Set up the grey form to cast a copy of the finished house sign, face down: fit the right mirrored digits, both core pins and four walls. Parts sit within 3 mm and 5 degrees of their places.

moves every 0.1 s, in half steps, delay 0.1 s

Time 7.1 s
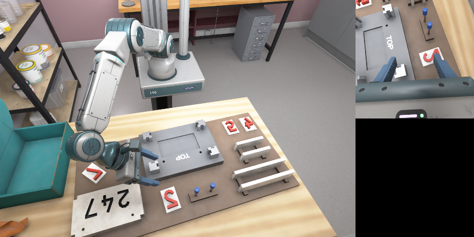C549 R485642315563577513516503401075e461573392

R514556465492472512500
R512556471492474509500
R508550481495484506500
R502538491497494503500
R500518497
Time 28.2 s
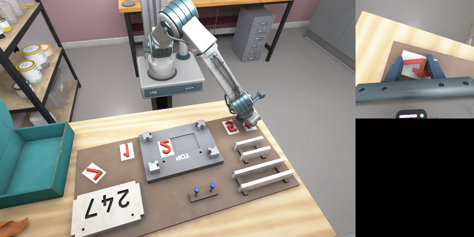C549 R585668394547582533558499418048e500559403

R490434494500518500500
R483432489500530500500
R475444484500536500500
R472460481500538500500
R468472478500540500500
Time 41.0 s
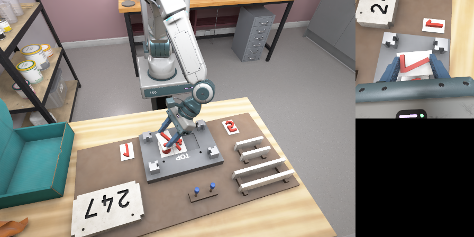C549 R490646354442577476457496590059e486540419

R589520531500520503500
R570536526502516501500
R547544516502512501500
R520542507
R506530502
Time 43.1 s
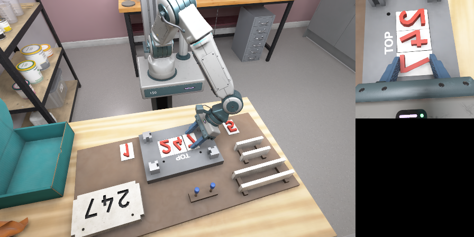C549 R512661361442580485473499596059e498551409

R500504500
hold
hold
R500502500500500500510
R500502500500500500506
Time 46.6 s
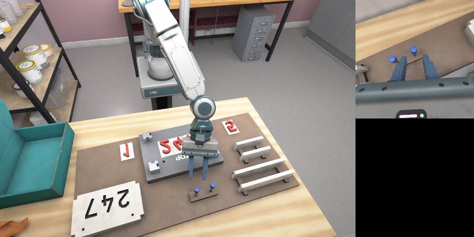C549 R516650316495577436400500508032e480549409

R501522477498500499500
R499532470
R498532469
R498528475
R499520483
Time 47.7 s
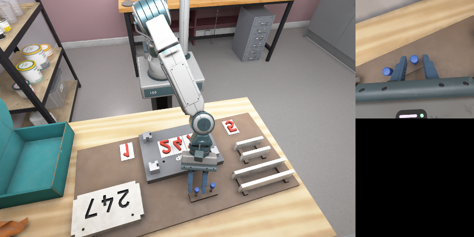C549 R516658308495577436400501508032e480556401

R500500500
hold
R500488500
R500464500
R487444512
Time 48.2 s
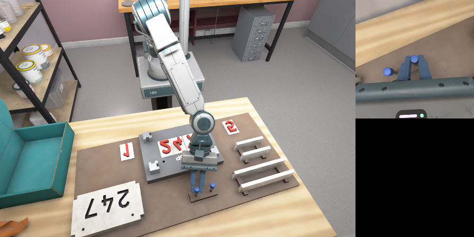C549 R516655308495577436400501508014e480555403

R469434534
R448444555
R432466571
R424488580502500501500
R421498583
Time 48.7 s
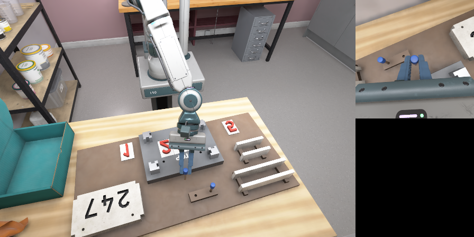C549 R504644320496576436400501508014e475543415

R426502581
R432508574
R448516555
R467524532
R486524514
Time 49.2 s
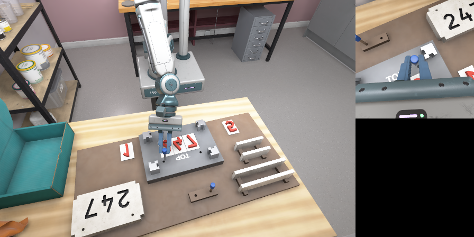C549 R488646338495576436400500508014e470534429

R496516505
R499508502
hold
hold
hold
R501502498
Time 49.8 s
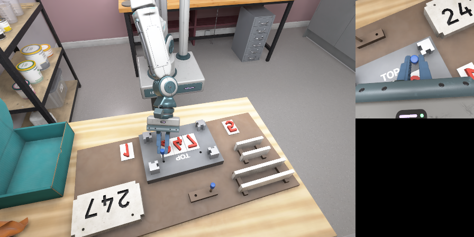C549 R487649339495577436400500508014e467535428

R501506496
R502508494498498499500
R503510497
R500510500
R500510500
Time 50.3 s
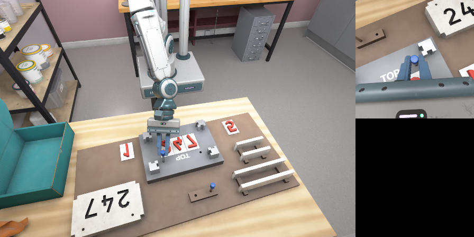C549 R487651338496576435400501507014e466537426

R500510500
R500512500
R500512500
R500512500
R500510500
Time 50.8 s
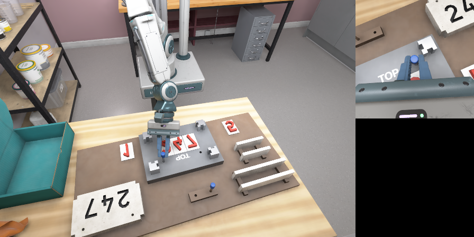C549 R487654338496576435400501507014e464539423

hold
hold
R500502500500500500512
hold
hold
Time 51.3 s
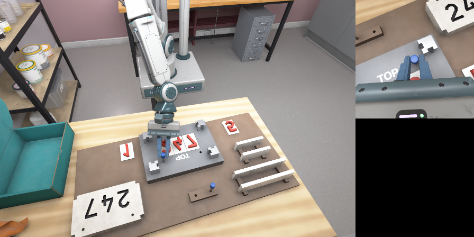C549 R487654338496576435400501507027e464539423

hold
R500498500
R500482503
R502460507
R525448498500494500500
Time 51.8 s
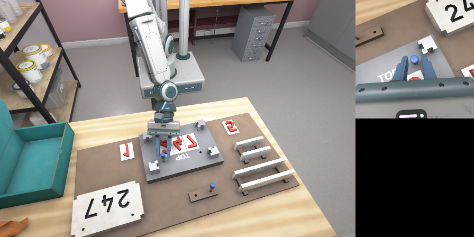C549 R487652338496576435400501507026e464539423

R561452478500486500500e538484517
R588470459502480501500e537502490
R601486449502476501506
R604496446500476500500
R605498445500474500500
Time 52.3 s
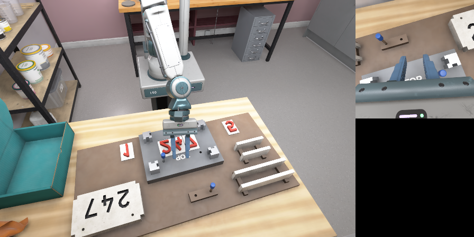C549 R506644330505577436400500492032e473536425

R597506448500476500500
R587514453500478500500
R561522465500484500500
R532526480
R511520493497496500500
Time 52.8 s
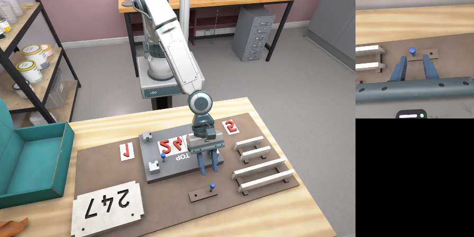C549 R527648319516577439403500474032e479545412

hold
R500502500500500500500
hold
hold
R501512493
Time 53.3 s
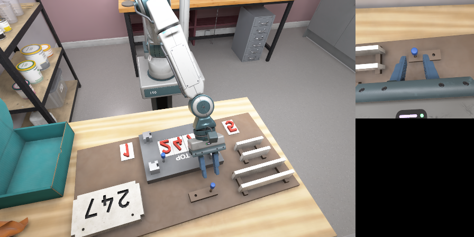C549 R528649319517577438404500474032e481547411

R504524483
R508532475
R509532474
R505526478
R503520484
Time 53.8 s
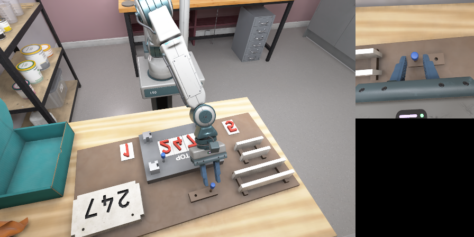C549 R529656314517577438404500474032e482552405

R502510491
hold
hold
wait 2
R500498500500498500468
hold
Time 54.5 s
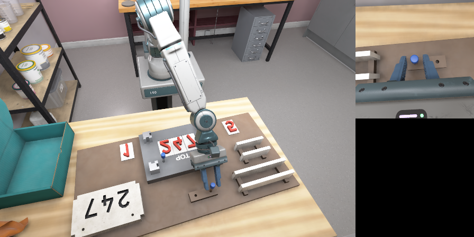C549 R530658312517577438404500474030e482555403

hold
hold
R500496500
R500478500
R499458504
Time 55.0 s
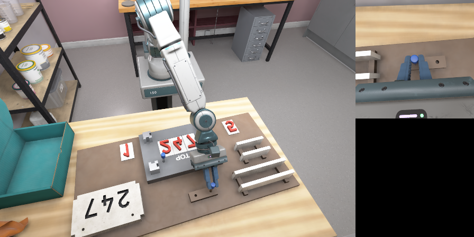C549 R530656312517577438404500473015e482554404

R495440522
R490436546
R487450573498500499500
R483474594e502442572
R483492604501500498500
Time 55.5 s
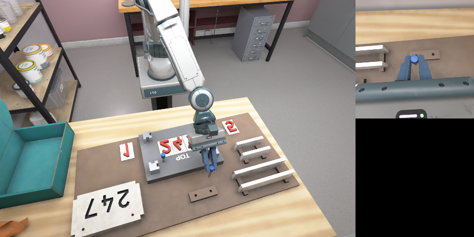C549 R528644323518576438404500473015e480544414

R480502601
R482508592
R486514578
R490522552
R495524527
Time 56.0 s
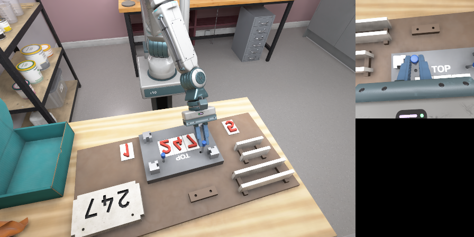C549 R523645346518576438404501473015e476534428

R499520507
R500512503
hold
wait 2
R501502498
R500508500
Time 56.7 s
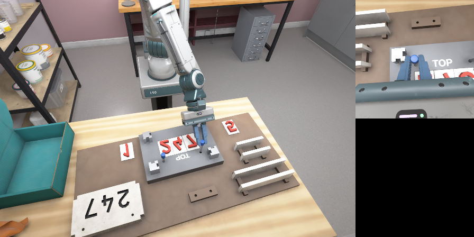C549 R523648348518576438404501473015e474536426

R502512501502502501500
R502512501
R503508500500500500500
R500508500
R500510500
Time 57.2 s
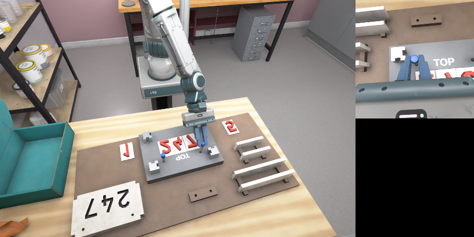C549 R523651348517577438404500474015e474537424

R500512500
R500512500
R500512500
R500512500
hold
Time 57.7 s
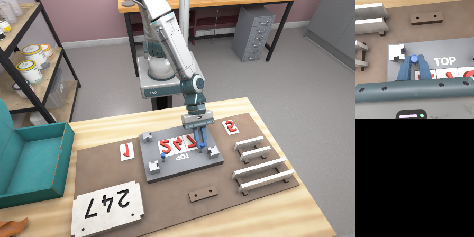C549 R523654349517577438404501474015e473539421

R500500500
hold
hold
hold
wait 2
R500500500500500500512
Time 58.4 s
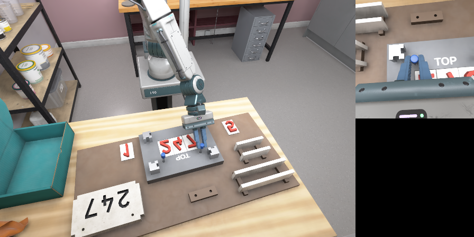C549 R523654349517577438404500473015e472539420

hold
hold
hold
hold
R499486502
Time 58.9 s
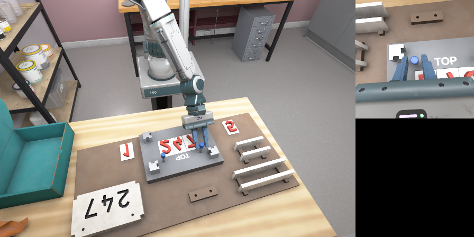C549 R523654349517577438404500473027e472539420

R498466506
R507454511500492500500
R521458513502480501500
R532472509504470501500
R539484507504464501504
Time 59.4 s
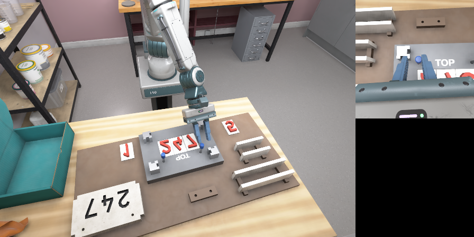C549 R526646351523577441406500465027e475534429

R539492507504464501500
R539494507503464503500
R542496507503462503500
R542498507503462503500
R539500507503464503500
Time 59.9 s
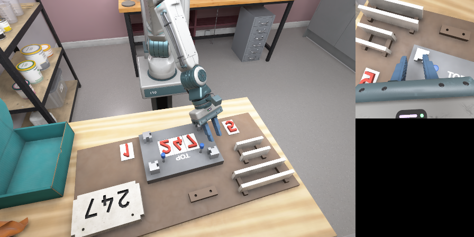C549 R537644352540580455425500434031e480534430

R539498507502464501500
R539500507502464501500
R537500506503462503500
R539500507503462503500
R537500506502464504500
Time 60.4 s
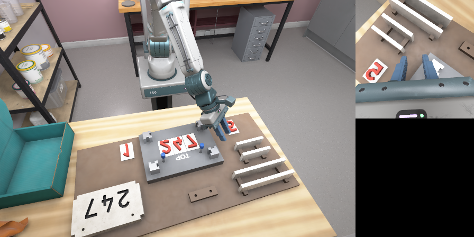C549 R546644354550581470448500414031e482535426

R536500507502464504500
R536502507503464503500
R537502506502464501500
R536502507500464503500
R536502507500462503500
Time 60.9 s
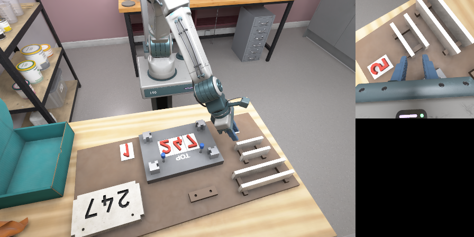C549 R557644356554583490482500402031e487540419

R536504507500464503500
R535510506500464503500
R535512506499464504500
R532516506500466503500
R527522505500470503500
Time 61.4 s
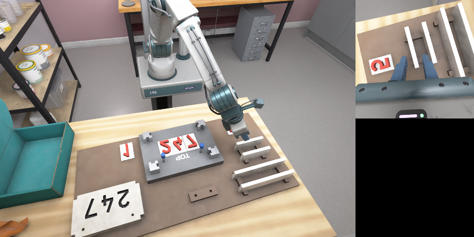C549 R565646358552585506512500401031e491546413

R517526504499476502500
R510530503499486502500
R504522501500494500500
hold
R500502500
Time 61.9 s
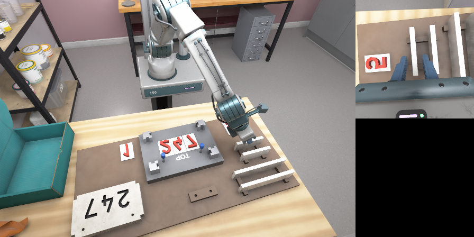C549 R569653358550586514526500404031e495552407

hold
hold
R506508502
R515522507
R522536511500498500500
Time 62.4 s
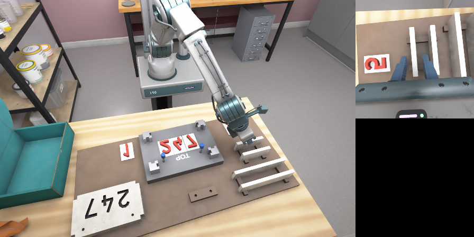C549 R570655359550586513526500403031e496553407

R528544511
R525542508
R519532506
R510518503
hold
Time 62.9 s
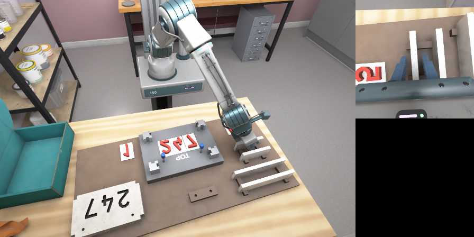C549 R576664361550586514527500404031e500558403

hold
R500500500
R500500500500500500470
hold
hold
hold
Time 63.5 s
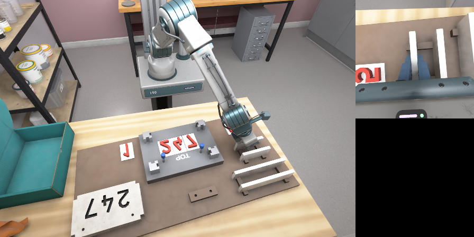C549 R576664361550586514527500404011e500558403

hold
R500484500
R500462500e491482513
R496432499500504500500e487464528
R487408497500512500500e484448544
R467406493499520502500e475440555
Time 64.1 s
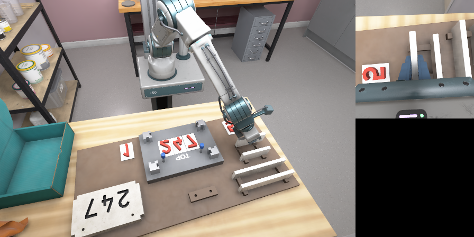C549 R575651360550586512523500403011e497551409

R444420489499530502500
R426444485502536501500
R416464484502538501500
R414480484502538501500
R414490484499538502500
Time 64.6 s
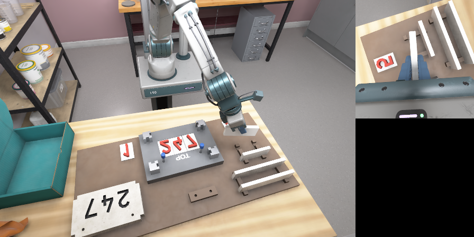C549 R556638357551586496493500400011e488539422

R412496483500538503500
R414500484500538503500
R414500484502540501500
R412500483500540500500
R412500483500538503500
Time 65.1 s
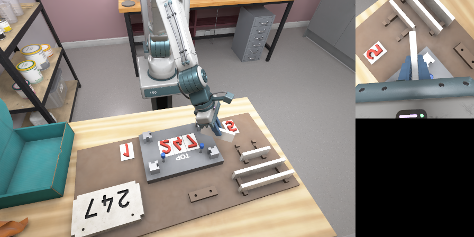C549 R534637352545587479458500409011e483533431

R414500484500538503500
R414498484500538503500
R409500486502538501500
R409500486502538501500
R411500484502538501500
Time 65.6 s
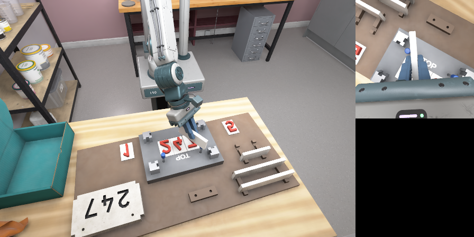C549 R510637348535587466430500429011e479531436

R412500486502540501500
R411500484500540503500
R409502486500538503500
R411504487502538501500
R417512487500536500500
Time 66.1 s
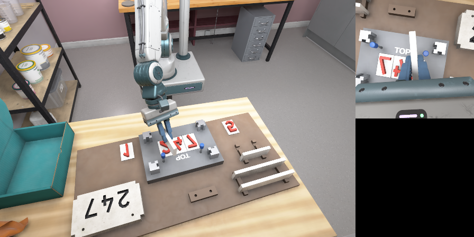C549 R487638345520588457410500457011e478530438

R425520489500532500500
R446528493502524501500
R471532497502512501500
R491528498499504502500
R497518500
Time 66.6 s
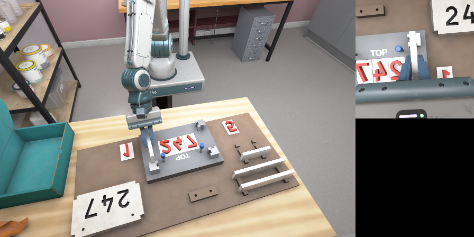C549 R475644343512588455404500473011e476532433

hold
hold
R501500498
hold
hold
R500500503
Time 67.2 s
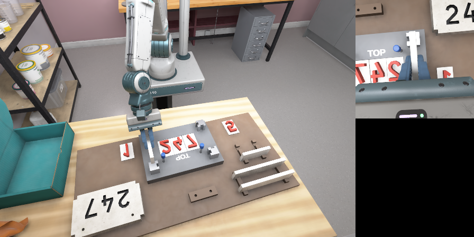C549 R475645343512588454404500474011e475532432

R499504507501500498500
R498506509
R497506510
R498506509
R498508506
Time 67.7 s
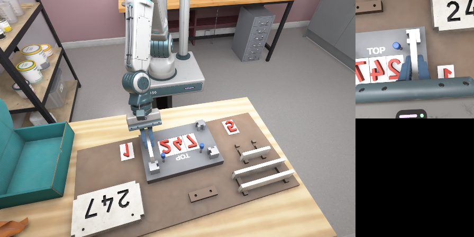C549 R475647344513588455404500474011e475532433

R499510502
R501510498498500499500
R503508497497500497500e477504496
R501508498494500498500
R500506500494498498500
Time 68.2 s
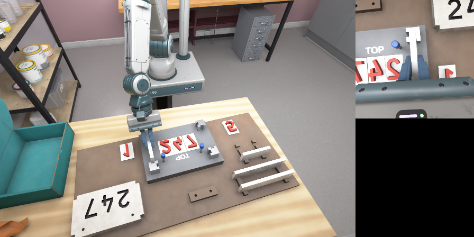C549 R475649345513588454403501474011e472533432

R500508500494500498500
R499510502
R500512500498500499500
R502512501
R500510500
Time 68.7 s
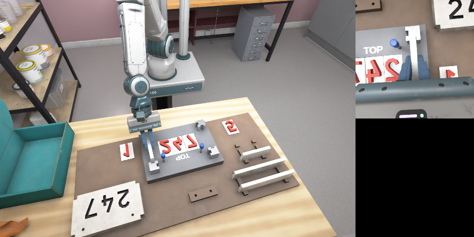C549 R474652345514586451404501473011e465534431

R500510500
R500512500
R500512500
R500512500
R502510501
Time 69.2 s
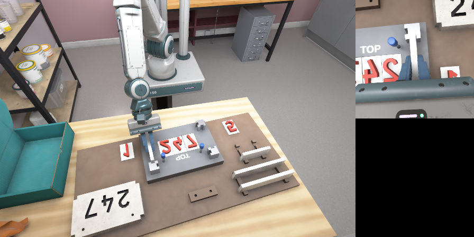C549 R474655345515586451404501473011e462536429

R500510500
R500510500
hold
R500502500
hold
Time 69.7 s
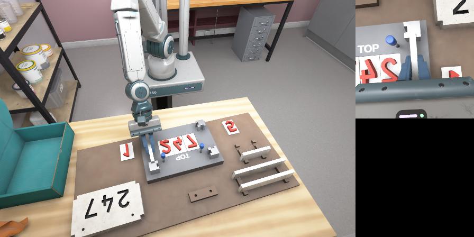C549 R474657345514586451404501473011e460537428

hold
R500500500500500500512
hold
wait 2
R502494501
R499474504
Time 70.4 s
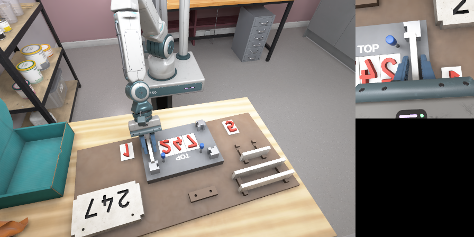C549 R474657345514586451404501473023e460537428

R505452507500496500500
R526438509497486500500
R549442507497478500500
R566462503498470499500
R578480498498464499507
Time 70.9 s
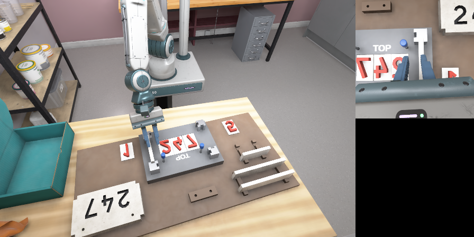C549 R481644347520585451407500463023e469531436

R582492496497462497500
R585494496497462497500
R584496498497462497500
R585498496497460497500
R584500498497462497500
